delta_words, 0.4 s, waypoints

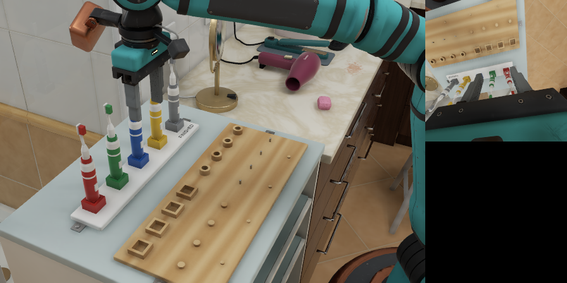R -113 462 764, 0 100 0, -45 0 -89, 60. Camera 735, 1 58 82, 100 -1 0

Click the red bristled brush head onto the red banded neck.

done
